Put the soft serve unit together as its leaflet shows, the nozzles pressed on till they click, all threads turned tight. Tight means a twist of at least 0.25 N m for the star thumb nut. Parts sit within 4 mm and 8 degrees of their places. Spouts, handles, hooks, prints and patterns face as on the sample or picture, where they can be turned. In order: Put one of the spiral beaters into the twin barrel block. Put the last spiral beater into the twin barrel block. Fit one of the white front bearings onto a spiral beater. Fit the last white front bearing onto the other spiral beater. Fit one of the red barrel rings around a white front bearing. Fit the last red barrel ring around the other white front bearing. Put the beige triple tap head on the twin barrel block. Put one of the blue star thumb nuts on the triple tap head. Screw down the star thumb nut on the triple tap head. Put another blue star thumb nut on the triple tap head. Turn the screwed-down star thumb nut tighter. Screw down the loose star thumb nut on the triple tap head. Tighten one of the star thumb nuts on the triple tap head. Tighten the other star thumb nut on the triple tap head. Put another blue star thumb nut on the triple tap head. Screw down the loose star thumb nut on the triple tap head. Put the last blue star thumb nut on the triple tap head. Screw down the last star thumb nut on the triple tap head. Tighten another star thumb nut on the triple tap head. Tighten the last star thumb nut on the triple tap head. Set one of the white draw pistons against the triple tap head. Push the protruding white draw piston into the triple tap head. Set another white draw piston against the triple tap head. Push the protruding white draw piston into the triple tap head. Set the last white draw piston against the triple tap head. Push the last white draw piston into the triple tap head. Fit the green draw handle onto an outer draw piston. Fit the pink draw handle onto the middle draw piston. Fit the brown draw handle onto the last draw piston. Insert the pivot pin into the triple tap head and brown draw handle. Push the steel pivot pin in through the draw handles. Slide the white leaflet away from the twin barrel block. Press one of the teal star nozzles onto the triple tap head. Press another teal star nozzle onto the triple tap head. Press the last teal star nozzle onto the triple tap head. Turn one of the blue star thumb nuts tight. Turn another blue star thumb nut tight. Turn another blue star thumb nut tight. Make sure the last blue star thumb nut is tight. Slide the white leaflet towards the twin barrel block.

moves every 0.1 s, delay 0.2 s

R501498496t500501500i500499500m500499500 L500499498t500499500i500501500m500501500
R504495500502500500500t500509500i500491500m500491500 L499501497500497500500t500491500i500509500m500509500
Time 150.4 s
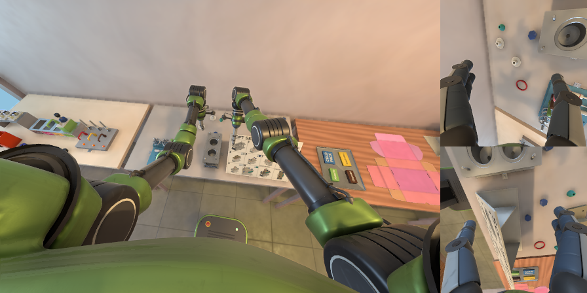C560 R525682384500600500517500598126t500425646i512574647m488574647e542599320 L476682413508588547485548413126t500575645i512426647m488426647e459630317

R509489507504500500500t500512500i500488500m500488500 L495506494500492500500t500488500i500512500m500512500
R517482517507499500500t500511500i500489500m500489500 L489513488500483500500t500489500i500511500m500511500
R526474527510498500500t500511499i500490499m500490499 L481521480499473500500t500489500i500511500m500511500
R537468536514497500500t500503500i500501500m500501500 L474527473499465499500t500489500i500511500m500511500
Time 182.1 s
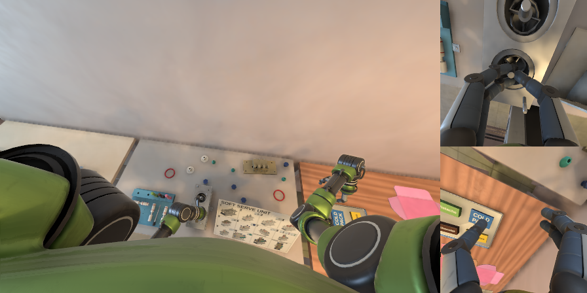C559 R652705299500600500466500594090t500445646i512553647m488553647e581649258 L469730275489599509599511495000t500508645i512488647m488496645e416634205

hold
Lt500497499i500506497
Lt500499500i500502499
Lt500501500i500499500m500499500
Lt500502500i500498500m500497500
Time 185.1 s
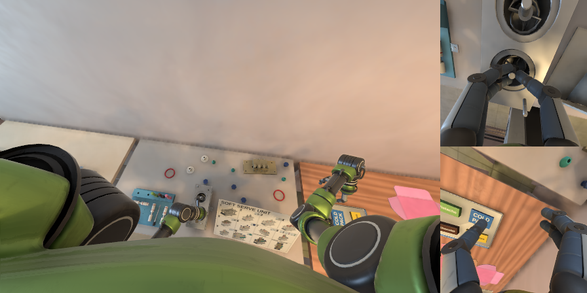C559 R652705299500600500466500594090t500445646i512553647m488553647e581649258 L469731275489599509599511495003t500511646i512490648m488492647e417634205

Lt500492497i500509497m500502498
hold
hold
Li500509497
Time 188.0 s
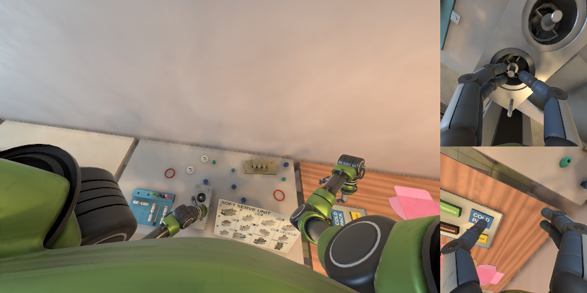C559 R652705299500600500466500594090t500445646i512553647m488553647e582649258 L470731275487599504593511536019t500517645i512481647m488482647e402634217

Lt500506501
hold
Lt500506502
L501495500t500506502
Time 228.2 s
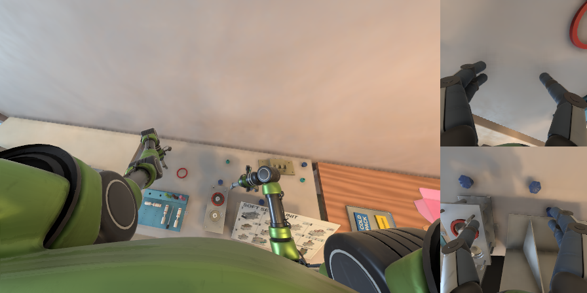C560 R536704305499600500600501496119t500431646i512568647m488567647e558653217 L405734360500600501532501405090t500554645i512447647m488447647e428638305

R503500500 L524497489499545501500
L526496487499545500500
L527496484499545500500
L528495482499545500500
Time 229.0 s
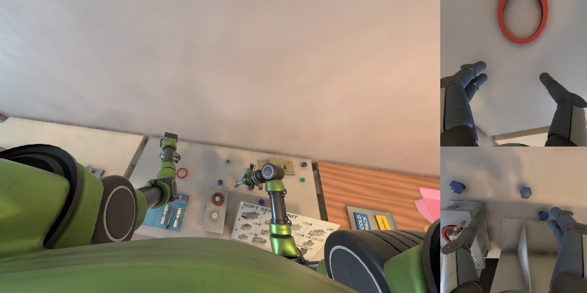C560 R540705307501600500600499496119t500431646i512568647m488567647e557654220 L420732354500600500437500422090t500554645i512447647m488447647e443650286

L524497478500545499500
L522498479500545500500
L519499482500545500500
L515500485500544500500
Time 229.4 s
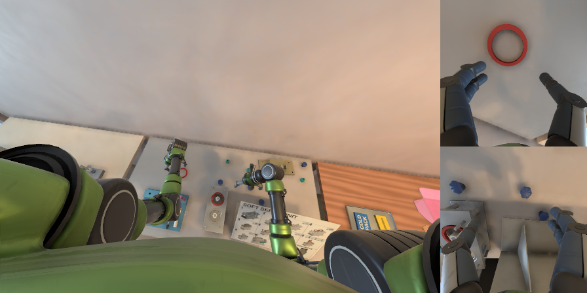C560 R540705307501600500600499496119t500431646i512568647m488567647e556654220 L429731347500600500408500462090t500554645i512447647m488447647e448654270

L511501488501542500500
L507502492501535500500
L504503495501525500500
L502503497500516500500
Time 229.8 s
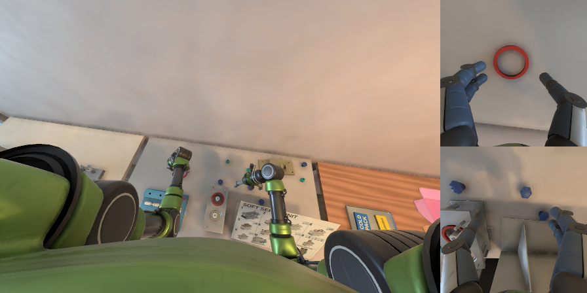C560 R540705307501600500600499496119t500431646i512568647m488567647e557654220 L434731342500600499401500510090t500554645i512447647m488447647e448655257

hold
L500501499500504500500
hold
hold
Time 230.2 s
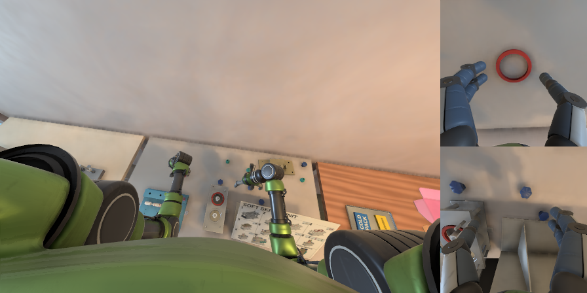C559 R540705307501600500600499496119t500431646i512568647m488567647e557654220 L435732341500600500406500533090t500554645i512447647m488447647e448655252

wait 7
L500500499
hold
hold
L499506499
L499513499
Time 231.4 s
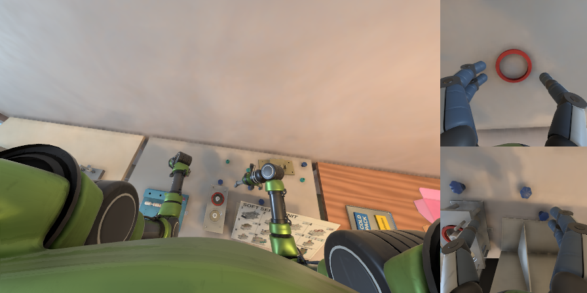C560 R540705307501600500600499496119t500431646i512568647m488567647e557654220 L435733341500600500406500534090t500554645i512447647m488447647e448655252

L499519499
L499519500
L500514499
L500508499
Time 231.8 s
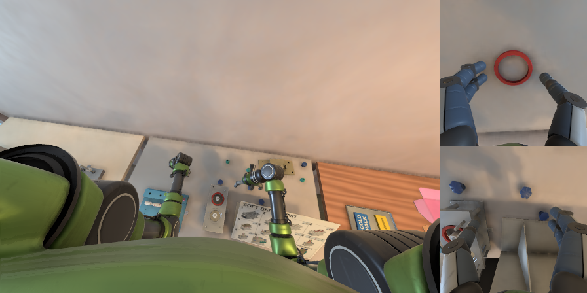C559 R540705307501600500600499496119t500431646i512568647m488567647e557654220 L435736341500600500406500534090t500554645i512447647m488447647e448655253

hold
Lt500495500i500504500m500504500
Lt500488500i500512500m500512500
Lt500488500i500512500
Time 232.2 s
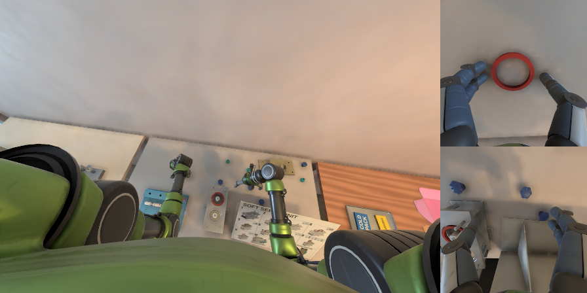C560 R540705307501600500600499496119t500431646i512568647m488567647e557654220 L435739341500600500406500534090t500554645i512447647m488447647e448655254

L500500499501500500500t500488500i500512500m500512500
Lt500495500i500505500m500510500
Lt500500501i500505500m500501500
Lt500497500i500502500m500502500
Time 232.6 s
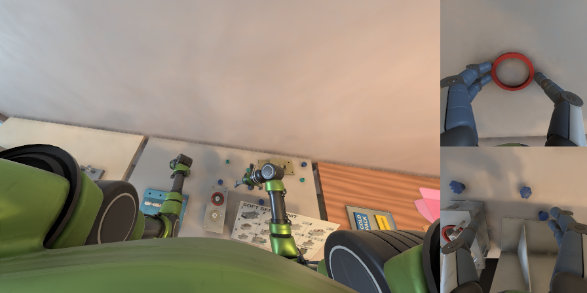C559 R540705307501600500600499496119t500431646i512568647m488567647e556654220 L435739341500600500406500534069t500542645i512457646m488456646e448655254

Lt500493499i500504500m500503500
hold
Li500504500m500504500
Li500505500m500505500
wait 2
L500495498
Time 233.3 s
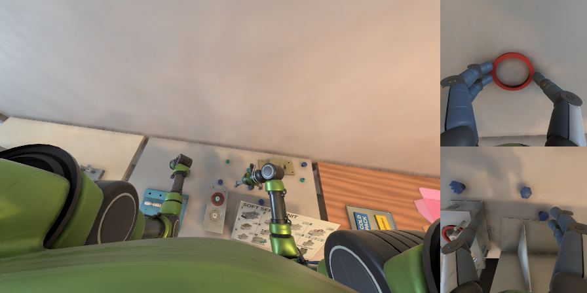C559 R540705307501600500600499496119t500431646i512568647m488567647e556654220 L435739341500600501406500534067t500541645i512458646m488457647e448655254

L501489497500502500500
L507480491500509500500
L515473481500516500500
L527468467500523501500
L537466454500526501500
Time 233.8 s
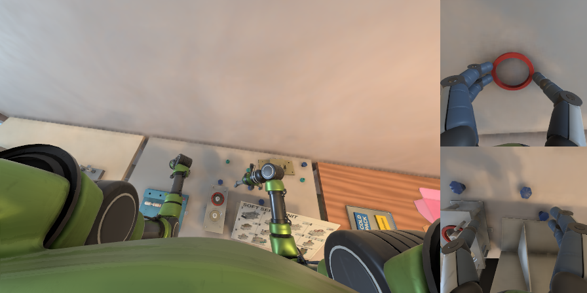C560 R540705307501600500600499496119t500431646i512568647m488567647e557654220 L436736340501600500408500539066t500541645i512458647m488457647e448655251

L545465446500528500500
L548465442500528499500
L550466440500529499500
L550468439500530499500
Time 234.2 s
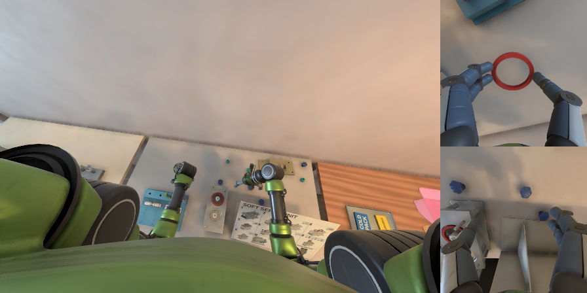C559 R540705307501600500600499496119t500431646i512568647m488567647e556654220 L447725326499600500422499563066t500541645i512458647m488457647e444653235

L551470439499531499500
L551472439499531499500
L550476440499531499500
L549480441499530499500
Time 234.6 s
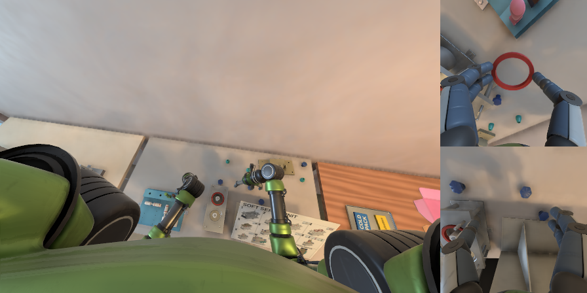C559 R540705307501600500600499496119t500431646i512568647m488567647e556654221 L464715307500600501447499585066t500541645i512458647m488457647e427646222

L549485441499530499500
L550489441499530499500
L547496444499530499500
L542503449499529500500
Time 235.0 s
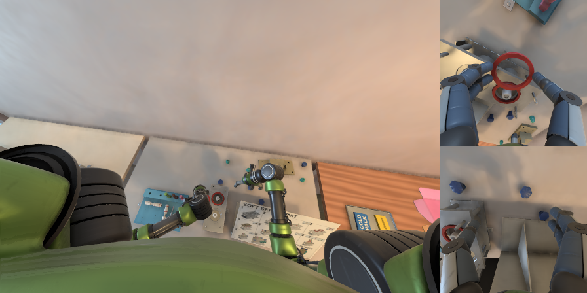C559 R540705307501600500600499496119t500431646i512568647m488567647e557654221 L479709289500600501478499598066t500541645i512458647m488457647e407642234

L532509460499525500500
L521512474499519500500t500494500i500505500m500505500
L511511486499512500500t500494500i500506500m500506500
Lt500502501i500501500m500502500
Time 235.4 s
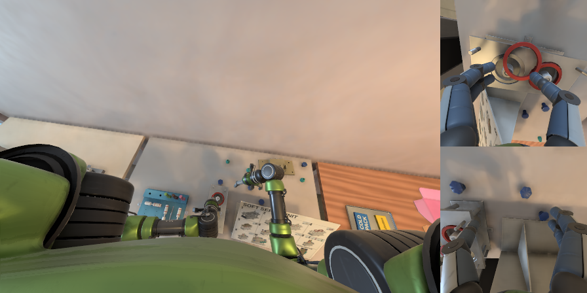C560 R540705307501600500600499496119t500431646i512568647m488567647e557654220 L491709273500600501509499600057t500536645i512462646m488461647e404644254

L502503497500503499500
hold
hold
hold
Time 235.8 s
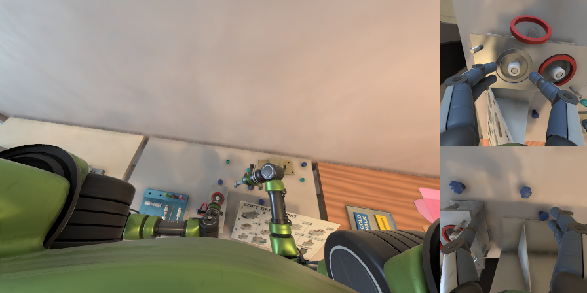C559 R540705307501600500600499496119t500431646i512568647m488567647e557654220 L493712271500600500516500599055t500536646i512464646m488464647e405645257

Lt500501500
hold
hold
hold
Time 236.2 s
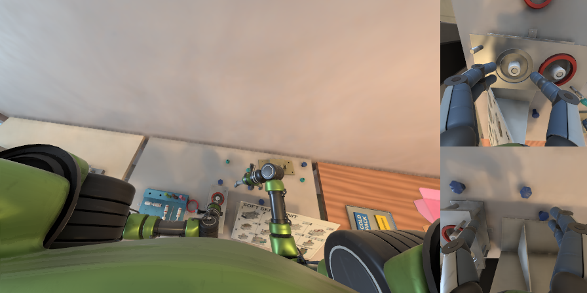C559 R540705307501600500600499496119t500431646i512568647m488567647e557654220 L493712271501600500517500599057t500537646i512464646m488464647e405644257

L500493499
L499487500500499500500t500504500i500496500m500496500
L495483504500496500500t500513500i500487500m500487500
L489484509499493501500t500516500i500484500m500484500
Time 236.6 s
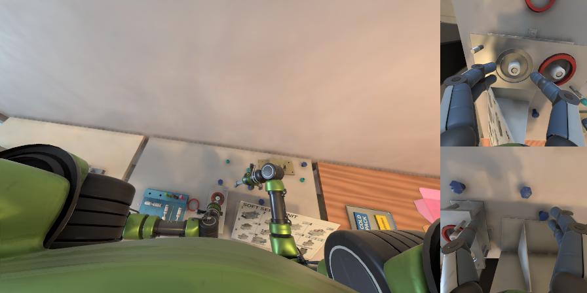C559 R540705307501600500600499496119t500431646i512568647m488567647e557654220 L493711271501600500517500599057t500538646i512464646m488464647e405644258

L476491516499491501500
L464500522499490500500
L453509524500489500500
L447516523500489500500
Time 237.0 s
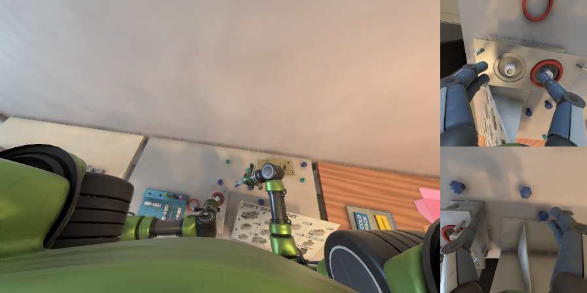C559 R540705307501600500600499496119t500431646i512568647m488567647e556654220 L489706275500600499509501600087t500553646i512449647m488449647e402643254

L445524521501488501500
L448530520501488501500
L455536519501488501500
L463539518501488500500
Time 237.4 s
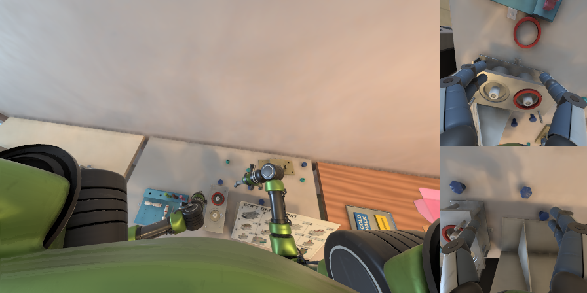C559 R540705307501600500600499496119t500431646i512568647m488567647e557654220 L473712283500600499497501600089t500554646i512448646m488447647e396637237

L475535513502490500500
L486527509
L494517504501497500500
L497509502500498500500
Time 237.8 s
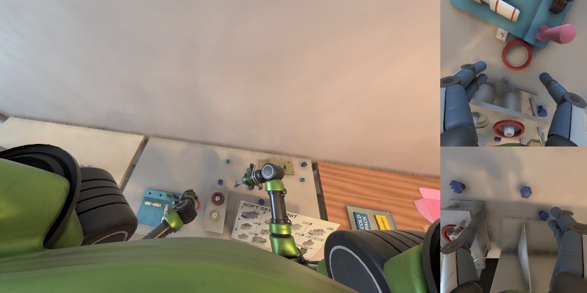C559 R540705307501600500600499496119t500431646i512568647m488567647e557654221 L461724288500600500485500599089t500554646i512448646m488447647e405635217

hold
hold
hold
hold
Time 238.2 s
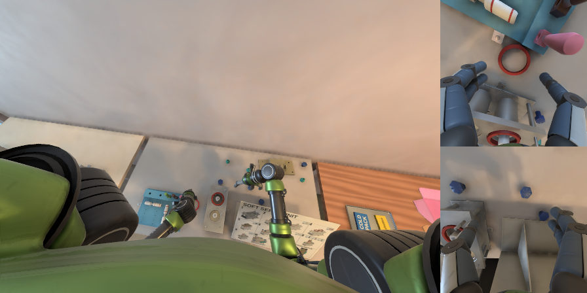C559 R540705307501600500600499496119t500431646i512568647m488567647e557654220 L460727289500600500482500598089t500554646i512448646m488447647e409636215

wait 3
L498508500
L496516500
L496524500
L497527500
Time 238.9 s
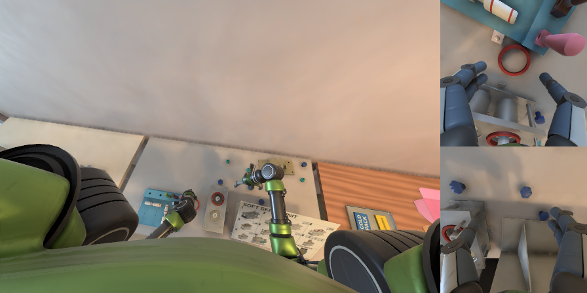C559 R540705307501600500600499496119t500431646i512568647m488567647e557654220 L460728289500600500482500598089t500554646i512448646m488447647e409636215

L498527499
L499524499
L500516500
L500508500
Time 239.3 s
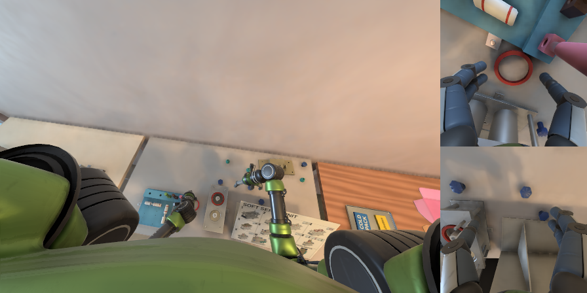C559 R540705307501600500600499496119t500431646i512568647m488567647e557654220 L459737289500600500482500598089t500554646i512448646m488447647e412638215

hold
Lt500496500i500505500m500504500
Lt500488500i500512500m500512500
Li500512500m500512500
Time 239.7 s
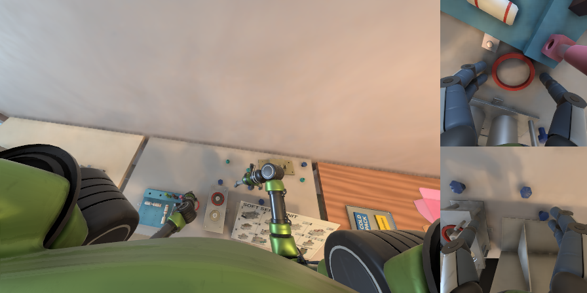C559 R540705307501600500600499496119t500431646i512568647m488567647e557654220 L459740289500600500482500598089t500554646i512448646m488447647e414639216

Lt500489500i500512500m500512500
Lt500498500i500502500m500502500
Lt500495500i500504500m500503500
hold
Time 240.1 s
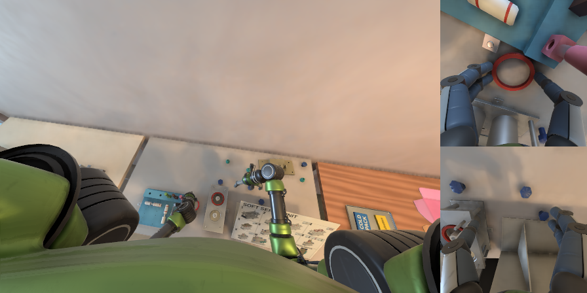C559 R540705307501600500600499496119t500431646i512568647m488567647e557654220 L459739289500600500482500598069t500544646i512458647m488458647e414639216

Lt500494499i500505500m500504500
Li500506500
Lm500505500
Lt500495500
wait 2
L500494500501501500500
L501485499
L505469495501503499500
L511454490500505499500
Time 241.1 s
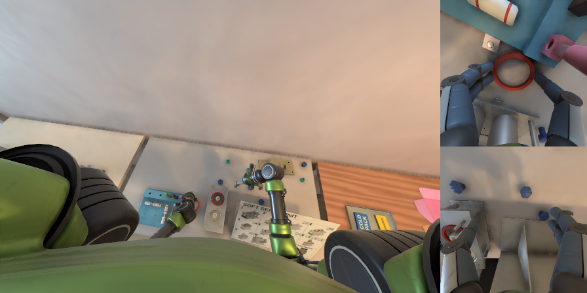C559 R540705307501600500600499496119t500431646i512568647m488567647e557654220 L459739289500600500483500598067t500543645i512459647m488459647e414639216

L519440487500507499500
L527434487500509500500
L537439487500511500500
L547449486499512500500
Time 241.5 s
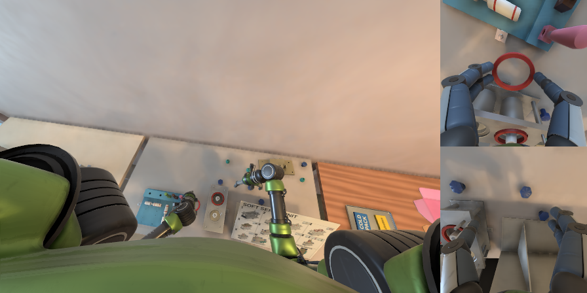C559 R540705307501600500600499496119t500431646i512568647m488567647e557654221 L462724286501600501488499599067t500543645i512459647m488459647e404635218

L557464479499512500500
L563477472499512501500
L560492467499513501500
L550503468499513501500
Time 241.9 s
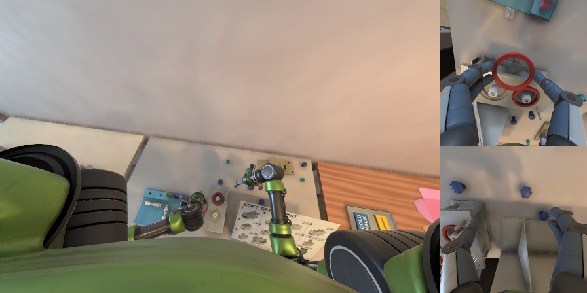C559 R540705307501600500600499496119t500431646i512568647m488567647e557654220 L478708281501600501501499600067t500543645i512459647m488459647e395636238

L533511476500511500500
L518514485500508500500
L508512493
L503508497
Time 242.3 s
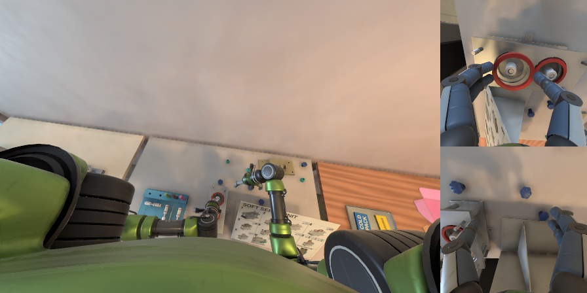C559 R540705307501600500600499496119t500431646i512568647m488567647e556654220 L492709272500600500514500599067t500543646i512459647m488459647e403644256

hold
L500501499500501500500
hold
L500500499
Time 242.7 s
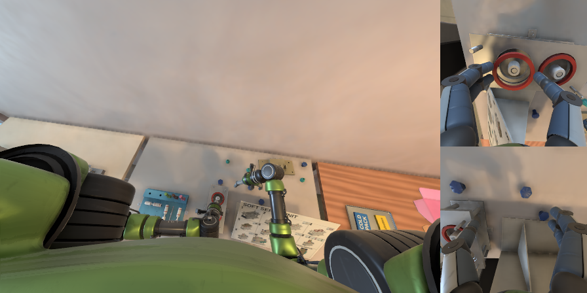C559 R540705307501600500600499496119t500431646i512568647m488567647e557654220 L494712271500600500517500599067t500543646i512459647m488459647e405645257

hold
hold
hold
L500502500t500494499i500505499m500505499
L500505500500500499500t500493499i500506499m500506499
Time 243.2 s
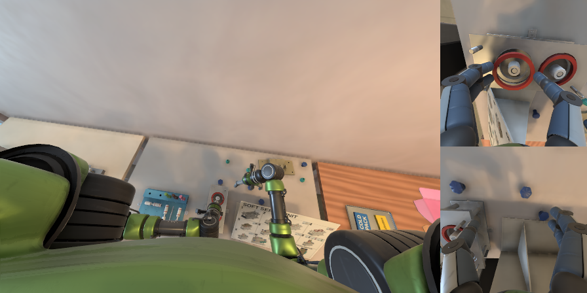C559 R540705307501600500600499496119t500431646i512568647m488567647e557654220 L493712271500600500517500598064t500541646i512460647m488460647e405645257

L500508500t500500501i500500501m500501500
Lt500502501i500499501
hold
Li500499500
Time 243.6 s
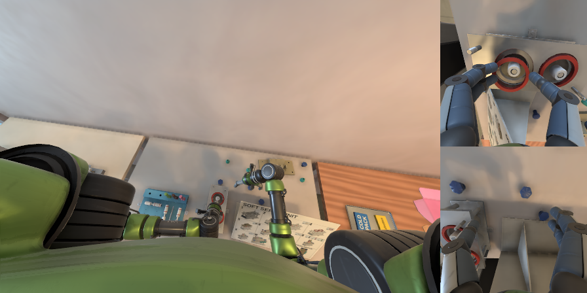C559 R540705307501600500600499496119t500431646i512568647m488567647e557654220 L493713271501600500517500598051t500534645i512466646m488465646e405645257

hold
hold
L501499499500502500500t500501500i500498500m500498500
L502499498500505500500t500510500i500490500m500490500
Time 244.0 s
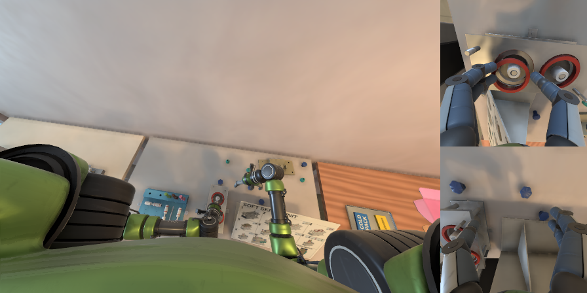C559 R540705307501600500600499496119t500431646i512568647m488567647e557654220 L493714271501600500517500598057t500537646i512464647m488464646e405645257

L503499498500509500500t500515500i500485500m500485500
L503500497500513500500
L504500497500515500500
L504500497500516501500
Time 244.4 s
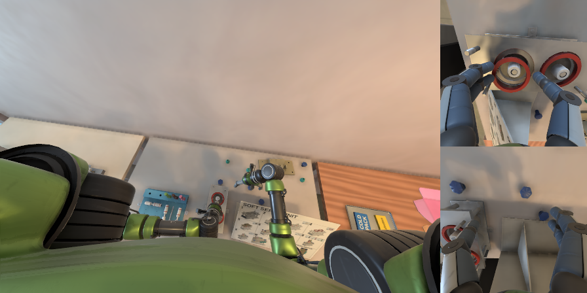C559 R540705307501600500600499496119t500431646i512568647m488567647e557654220 L494714271501600500522500598071t500545646i512457647m488457647e405644257

L505500497500516501500
L504500497500516500500
L504501497500513500500
L502503498500510500500
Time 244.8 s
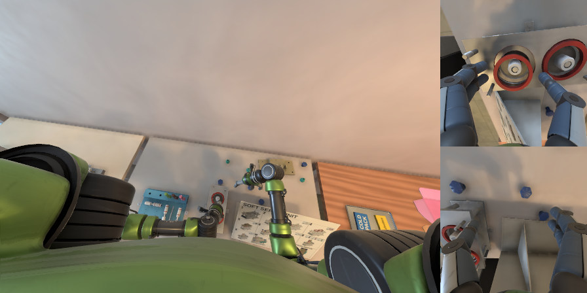C559 R540705307501600500600499496119t500431646i512568647m488567647e557654220 L495714270500600500538500593086t500552646i512449647m488449646e404644257

L502505498
L501506499
L500505499
hold
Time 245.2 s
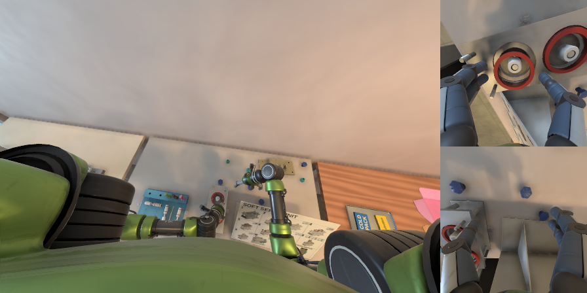C559 R540705307501600500600499496119t500431646i512568647m488567647e557654220 L496715270500600500549500587086t500552646i512449647m488449646e403643257

hold
Lt500497500i500503500m500505500
Lt500489500i500511500m500512500
Lm500512500
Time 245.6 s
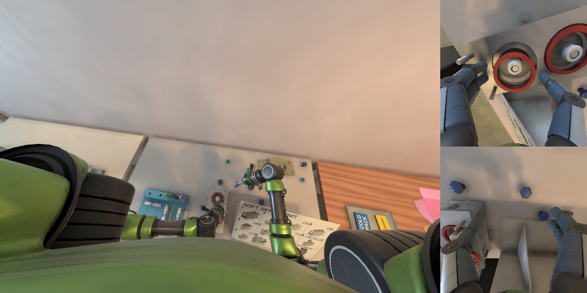C559 R540705307501600500600499496119t500431646i512568647m488567647e557654220 L496716270500600500550500587086t500552646i512449647m488449646e403643257

Lt500489500i500511500m500511500
Lt500501500i500505500m500501500
Li500505500
Lt500498500i500501500m500502500
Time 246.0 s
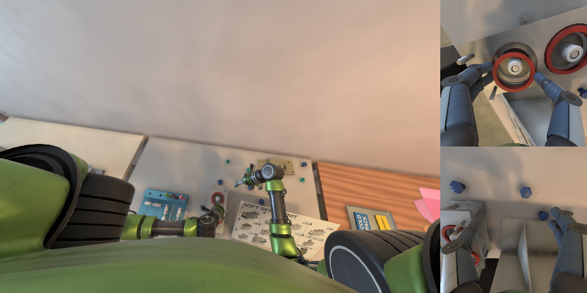C559 R540705307501600500600499496119t500431646i512568647m488567647e557654220 L496716270500600500550500587067t500543646i512459647m488459647e403643257

Lt500492499i500502500m500505500
Li500503499
Lt500494499i500504499
Li500505500m500507500
Lt500495500i500505500
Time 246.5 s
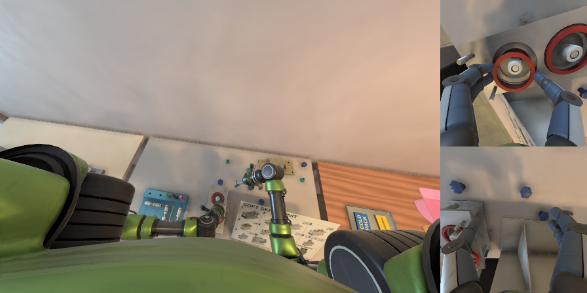C559 R540705307501600500600499496119t500431646i512568647m488567647e557654220 L496716270500600500550500587066t500543645i512460647m488458647e403643257

hold
hold
L498500501
L495500503
L493500504
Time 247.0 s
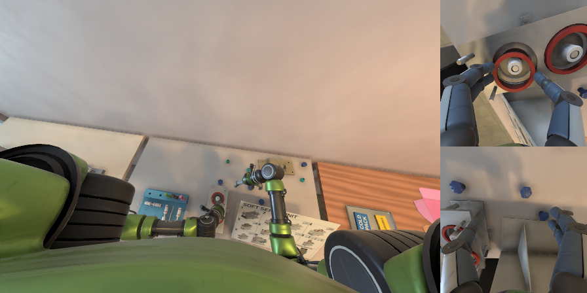C559 R540705307501600500600499496119t500431646i512568647m488567647e557654220 L496716270500600500550500587066t500543645i512461647m488459647e403643257

L492500504
hold
hold
hold
